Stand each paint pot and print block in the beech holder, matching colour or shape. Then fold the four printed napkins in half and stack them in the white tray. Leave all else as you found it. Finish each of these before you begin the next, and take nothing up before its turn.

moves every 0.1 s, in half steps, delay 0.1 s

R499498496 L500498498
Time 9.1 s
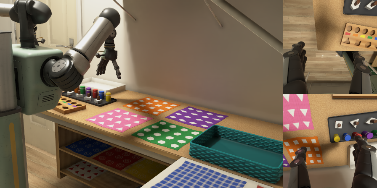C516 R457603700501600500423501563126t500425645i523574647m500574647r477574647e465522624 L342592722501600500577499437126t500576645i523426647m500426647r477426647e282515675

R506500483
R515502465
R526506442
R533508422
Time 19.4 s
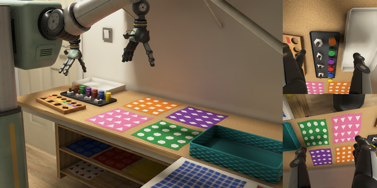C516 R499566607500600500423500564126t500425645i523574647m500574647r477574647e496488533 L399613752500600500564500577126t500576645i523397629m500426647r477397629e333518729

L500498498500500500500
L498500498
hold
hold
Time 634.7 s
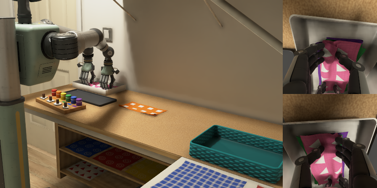C516 R448640767499600499442499418030t500476645i523523647m500523647r477523647e436551693 L413641790500600499558501581029t500524645i523478647m500478646r477478647e357544747

Ri500501500e502496500 L499502496496500503500
L499500496
R499500494
hold
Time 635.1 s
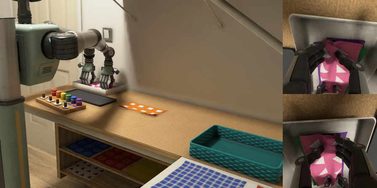C516 R448641767497600496442495418030t500476645i523523647m500523647r477523647e435552693 L413642790497600496558505581029t500524645i523478647m500478646r477478647e361546745

Rm500499500r500500499
hold
Li500499500
hold
Rt500496500i500504500m500504500r500504500 Lt500504500i500496500m500497500r500497500
R499500492t500493500i500509500m500509500r500507500 L497500494t500508500i500491500m500493500r500493500
Rt500491500i500512500m500512500r500509501 L495500493t500512500i500488500m500491501r500491500
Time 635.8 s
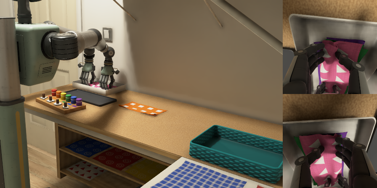C516 R448641767497600496442495418030t500475645i523523647m500523647r477523646e435551693 L413642790497600496558505581030t500524645i523477647m500477646r477477647e361546745

R499498490t500491500i500511500m500511500r500508501 L495498491t500512500i500491500m500493501
R497498490t500493500i500506500m500504500r500505500 L495498493502500500500t500510500i500497500m500496500
R496498488500500498500t500494500i500499500m500499500r500501500 L497500492i500501500
R496498488 L495498493
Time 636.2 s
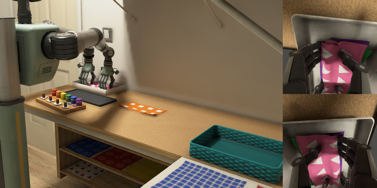C516 R447641766497600496442495418050t500467645i523535647m500534646r477532647e437550693 L412642789498600497558504581049t500535645i523466647m500469647r477469647e359545746

R494498489502500500500t500503500i500499500m500499500r500498500 L495498493t500498500m500503500r500502500
Rt500509499i500498500m500498500r500496500 Lt500491499i500503499m500505499r500505499
Rt500501500i500499500m500499500r500499500 Lt500497500i500501500m500499500r500500499
Rt500499500r500501500 Lt500498500i500502500m500502500r500502500
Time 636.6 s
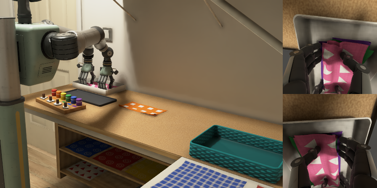C516 R447641765498600497442496418048t500467645i523533647m500532647r477531647e439548692 L412642789498600497558504581047t500536645i523468646m500470647r477470647e357544747

Rt500498500i500499500 Lt500495500i500504500m500504500r500504500
Lt500494499
Lt500496500
Li500503500m500503500r500503500
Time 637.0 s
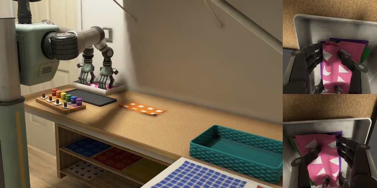C516 R446641765498600497442496418047t500467645i523532647m500532647r477531647e439548692 L412642789498600497558504581038t500530644i523472646m500474646r477474646e357544747

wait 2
L495500495
Li500501500
L497498496
hold
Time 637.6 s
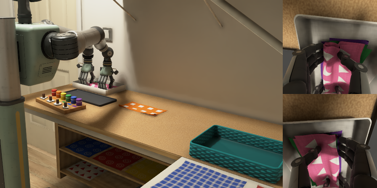C516 R446641765498600497442496418047t500467645i523532647m500532647r477531647e439548692 L412642788498600497558504581035t500530644i523474646m500476646r477476646e357544747

hold
R499490494t500503500i500496500m500497500r500496500 L497490496502500498500t500500501
R499480494502500498500t500502500i500499500m500499500r500499500 L497478494504500497500i500499500m500498500r500498500
R499470492505500495500t500506499i500497499m500497499r500497499 L495468495504500497500i500498500m500496500r500497500
R499462490506502497500t500502500i500498500m500498500r500498500 L497462492506500497500r500496500
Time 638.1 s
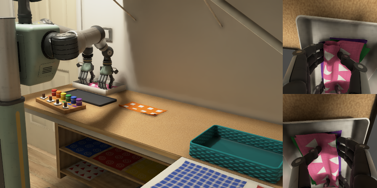C516 R447639765498600498443497418044t500468645i523530647m500530647r477530647e440546692 L412640788499600498558502581036t500530645i523475646m500476646r477476646e354542748

R498460486506502497500t500503500i500498500r500498500 L496458488505500495500i500498500
R493462483505500495500t500507499i500495500m500496500r500496500 L494460485505500495500e475468506
R489462481505498495500t500500501i500499500m500500501r500499500 L492462485506500497500
R489462479506500497500m500500501r500501500 L492462485506500497500
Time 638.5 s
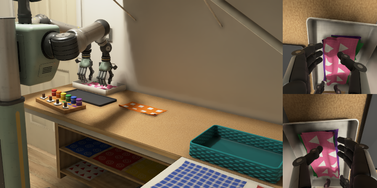C516 R446631763502600502442503419038t500472644i523527646m500528646r477527646e447537688 L411632787502600502558498581039t500530645i523473646m500473646r477472646e348535750

R491466481506500497500t500497501m500501500 L494466485505500495500
R494470485504500497500i500501500 L492470489
R494478487504500497500 L495478491504500497500
R495484491 L497484492
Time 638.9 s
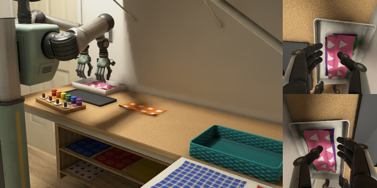C516 R444624760504600506442507419039t500471645i523527646m500528647r477528646e453530684 L409625784504600506558493581039t500530645i523472646m500472646r477472646e341530751

R499492494
hold
R499498496
hold
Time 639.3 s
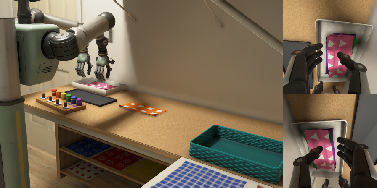C516 R443622759505600507442509419039t500471645i523527646m500528647r477528646e454528683 L409623784505600507558492581039t500530645i523472646m500472646r477472646e340529751

hold
hold
R500498498
R503496490 L500496488
R504496471500498500500 L502494469500498500500
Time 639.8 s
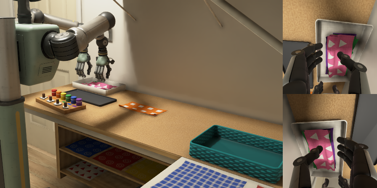C516 R443622759505600507442508419039t500471645i523527646m500528647r477528646e454528683 L409623783505600507558492581039t500530645i523472646m500472646r477472646e340529751

R507492452 L505492449500496500500
R511490436500496500500 L508490430500496500500
R512490428498494500500 L509488422500496500500
R513488425498494502500 L509488420500496502500
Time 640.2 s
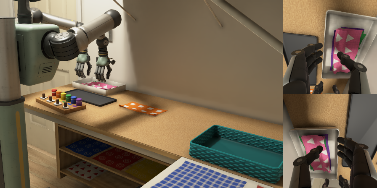C516 R445621748505600507445509417039t500471645i523527646m500528647r477528646e463525677 L411622772505600507556492583039t500530645i523472646m500472646r477472646e338527751

R512490430498496502500 L507490424498496502500
R511490434 L506492430498496500500
R506492447498496500500 L504492443498496500500
R505494463 L502494459
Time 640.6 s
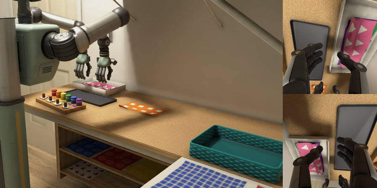C516 R448619733504600507447508416039t500471645i523527646m500528647r477528646e474521666 L412620756504600506553492584039t500530645i523472646m500472646r477472646e339526750

R503496477 L501496476500498500500
hold
hold
hold
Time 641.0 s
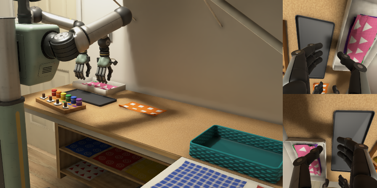C516 R449618729504600506448507415039t500471645i523527646m500528647r477528646e477520662 L413619752504600506552493585039t500530645i523472646m500472646r477472646e340525750

hold
hold
L500498498
R500498502
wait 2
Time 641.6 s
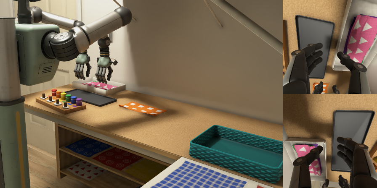C516 R449618730504600506448507415039t500471645i523527646m500528647r477528646e476521662 L413619752504600506552493585039t500530645i523472646m500472646r477472646e340525750

hold
L500498498 B500497500
B498490498
B496479497
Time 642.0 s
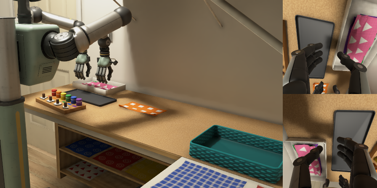C516 R449618730504600506448507415039t500471645i523527646m500528647r477528646e477521662 L413619752504600506552493585039t500530645i523472646m500472646r477472646e340525749

B495469495
B493459493
B491450491
B490444490
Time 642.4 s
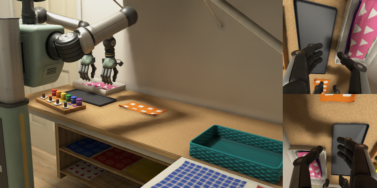C516 R460618720504600506447507416039t500471645i523527646m500528647r477528646e487520652 L425619742504600506553493584039t500530645i523472646m500472646r477472646e352525741

B489439490
B489437490
B489436489
B489436488
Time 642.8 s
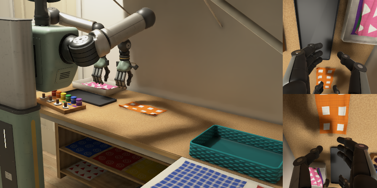C516 R483618698504600506444507417039t500471645i523527646m500528647r477528646e507520630 L448619722504600506556493583039t500530645i523472646m500472646r477472646e375525723

B489439489
B489443490
B491449491
B493458493
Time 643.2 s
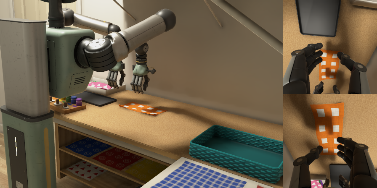C516 R506618675504600506441507419039t500471645i523527646m500528647r477528646e528521606 L472619700504600506559493581039t500530645i523472646m500472646r477472646e399525704

B494467494
B496477496
B498487498
hold
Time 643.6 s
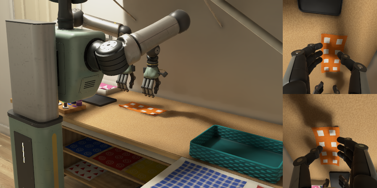C516 R519618662504600506440507420039t500471645i523527646m500528647r477528646e539521593 L485619687504600506560493580039t500530645i523472646m500472646r477472646e412526693

hold
R496498501
hold
hold
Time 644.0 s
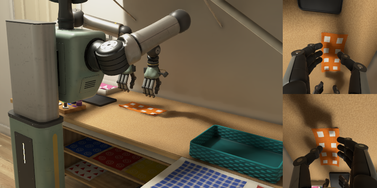C516 R519618662504600505440507420039t500471645i523527646m500528647r477528646e540521592 L485619687504600506560493580039t500530645i523472646m500472646r477472646e413526692

R497508494 L497508494
R493520493498500502500 L493520493498500502500e508502497
R491530491 L489530492496500503500e509498495
R489538492498500502500 L488536490496500503500e510508499
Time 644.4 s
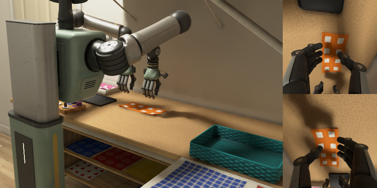C516 R518621661504600505440506421039t500471645i523527646m500528647r477528646e540522592 L485622686504600505560494580039t500530645i523472646m500472646r477472646e413526692

R486540490496500503500 L488540488496500503500
R488540490 L488540490494500503500
R491542491498500502500 L491540491496500503500
R493542493 L493540493498500502500
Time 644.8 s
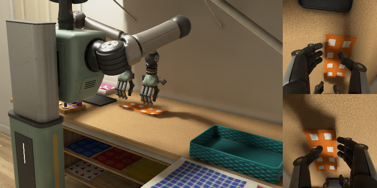C516 R516629659502600503440503420039t500471645i523527646m500528647r477528646e541527594 L483630684501600502560498580039t500530645i523472646m500472646r477472646e414529692

R495538495 L497540494
R497534496 L499534496
R498526498 L498524498
R498516498 L498516498
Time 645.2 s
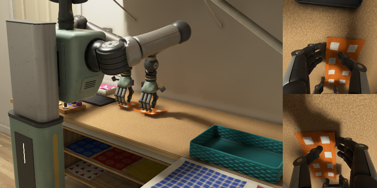C516 R515638658501600502439502420039t500471645i523527646m500528647r477528646e541533596 L482639683500600501560499580039t500530645i523472646m500472646r477472646e416534693

R498506498500498500500 L498508498e501518504
Le500510502
hold
L500498498
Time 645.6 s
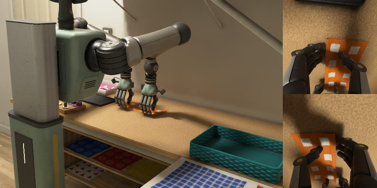C516 R515641659501600502440502420039t500471645i523527646m500528647r477528646e541534597 L482642684500600501560499580039t500530645i523472646m500472646r477472646e416537694

hold
hold
hold
L498498500
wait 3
R500502498 L498502498
R500504498 L498504498
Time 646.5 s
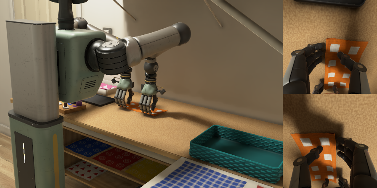C516 R515641659501600502440502420039t500471645i523527646m500528647r477528646e541534597 L482642684500600501560499580039t500530645i523472646m500472646r477472646e416537694

R500506498 L498506498
R498508498 L500508498
R498508498 L500508498
R500508498 L498506498
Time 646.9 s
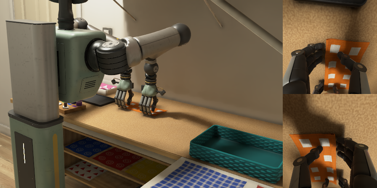C516 R515642659501600502440502420039t500471645i523527646m500528647r477528646e541535597 L482643684500600501560499580039t500530645i523472646m500472646r477472646e417538694

L498504498
R498502498
hold
Lt500500499
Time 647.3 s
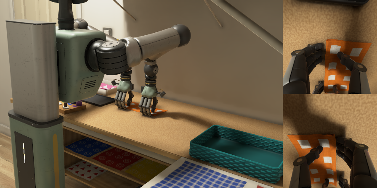C516 R515644658501600502440502420039t500471645i523527646m500528646r477528646e541536597 L482644684500600501560499580039t500530645i523472646m500472646r477472646e417538694

L500500500
hold
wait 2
R502500502t500504500i500497500m500497500r500497500 L500500502t500497500i500503500m500503500r500503500
R505500505t500507500i500494500m500493500r500493500 L503500504t500494500i500506500m500507500r500507500
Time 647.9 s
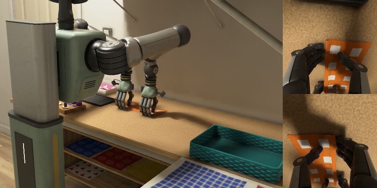C516 R515644658501600502440502420039t500471645i523527646m500528646r477528646e541536597 L482645684500600501560499580039t500529644i523472646m500472646r477472646e417539694

R505500507t500505500i500490500m500490500r500490500 L505498505t500491500i500510500m500510500r500510500
R505500505498500500500t500505500i500496500m500495500r500495500 L505500505498500500500t500499500i500501500m500501500r500501500
R505500505t500505500i500495500m500495500r500495500 L503500506t500494499i500503499m500503499r500502499
R505500505t500501500i500499500m500499500r500499500 L503500506t500489497i500505499m500505499r500505499
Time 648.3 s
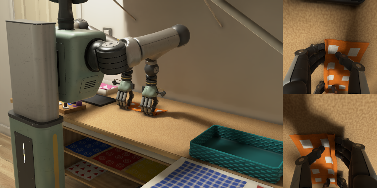C516 R516644660501600501440502420026t500477645i523520646m500521647r477520646e541536598 L483645685500600501560499580026t500523644i523479646m500480647r477479646e418539693

R505500505t500505498i500497499m500497499r500497499 L505500507t500488496i500507498m500507498r500507498
R505500505t500509497i500494499m500494499r500494499 L505500505
R503500504t500511496i500493498m500493498r500493498 L502498502t500493498i500505499m500505499r500505499
Rt500509497
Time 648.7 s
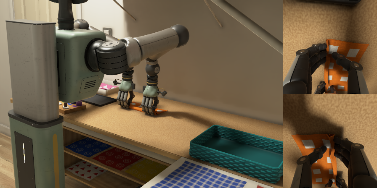C516 R517644662501600501440501420017t500483643i523517646m500518646r477517646e540537599 L484645687500600500560500580011t500513641i523484645m500485645r477484645e418539693

Ri500496499m500495499r500496499 L500498498500500500500i500503500m500503500r500503500
Rt500502500i500498500m500497500r500498500 Lt500497500i500503500m500503500r500503500
R500498498t500498502i500500501m500500501r500500501 Lt500499501i500502500m500502500
Rt500497502i500501501 Lt500501502i500501501m500501501r500501501
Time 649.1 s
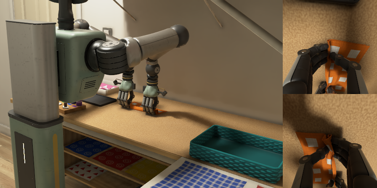C516 R518644662501600501440501420004t500491641i523511645m500512645r477511645e540537599 L484645687500600500560500580003t500509640i523488644m500488645r477487645e418539693

Rt500497502i500501501 Lt500503502i500499501m500499501r500500501
Rt500497502 Lt500504502r500499501
Lt500503502
Li500500501
Rt500502499i500498500m500498500r500498500 L500498500t500504502i500498501m500498501r500498501
Rt500507497i500495499m500496499r500496499 L500496502t500510502i500492501m500491501r500492501
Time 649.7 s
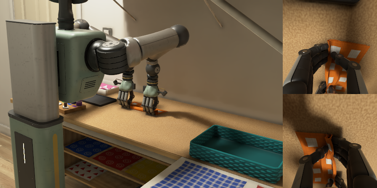C516 R518644662501600501440501420008t500487644i523513646m500513646r477512646e540537599 L484645687500600500560500580005t500511643i523488646m500488645r477488646e418539693

Rt500509496i500494498m500495498r500495498 L500496502t500516502i500486501m500486501r500486501
Rt500508497m500495499r500495499 L500494502t500516501i500487500m500486500r500487500
R500498500i500497499m500496499 L503494504498500502500t500514500m500491500
Rt500505498 L503494504t500508500
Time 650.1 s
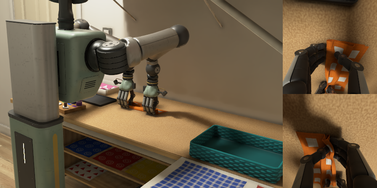C516 R518644662501600501440501420001t500492642i523508645m500511645r477508644e540537599 L485644688500600500560500580029t500523645i523476647m500476647r477476647e419539693

Rt500506498i500498500m500495499r500498500 L503496504t500503500
Ri500498500 L503498504
L502500502t500499500
Rt500506497i500498499m500494498r500497499
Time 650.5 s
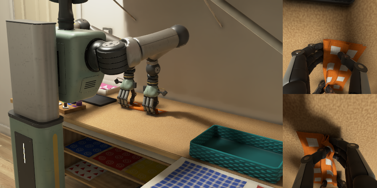C516 R518644662501600501440501420000t500493642i523506645m500511646r477506645e540537599 L486644689499600499560501580040t500530645i523473646m500472646r477472646e420539692

Ri500498499m500493498 L500498500
Rt500507497 L500498500
Ri500498500
hold
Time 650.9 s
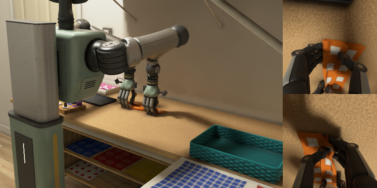C516 R518644662501600501440501420000t500493642i523505645m500511646r477505645e540537599 L486644689499600499560501580040t500530645i523473646m500472646r477472646e420539692

hold
L498502498
Rr500498499 L498504498
hold
L500502498
hold
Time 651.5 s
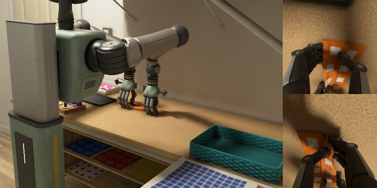C516 R518644662501600501440501420000t500493642i523505645m500511646r477505644e540536599 L486644689499600499560501580039t500529645i523472646m500472646r477472646e420539692

hold
L498500498498500500500
hold
hold
L500500500t500497500i500503500m500503500r500503500
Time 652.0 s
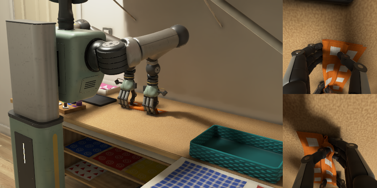C516 R518644662501600501440501420000t500493642i523505645m500511646r477505644e540537599 L486644689499600499560501580039t500529645i523472646m500472646r477472646e420539692

L503500504t500493500i500507500m500507500r500507500
L503502504502500500500t500490500i500510500m500510500r500510500
L503502504t500497500i500501500m500501500r500501500
L503500504t500492498i500503499m500503499r500503499
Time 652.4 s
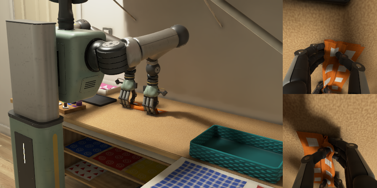C516 R518644662501600501440501420000t500493642i523505645m500511646r477505644e540537599 L487644690500600500560500580027t500524645i523479646m500479647r477479647e420540692

L503502504500500500500t500487496i500506498m500506498r500506498
L503500504t500487496m500507498
L503500504i500505499r500505499
Lt500494498i500504499m500504499r500504499
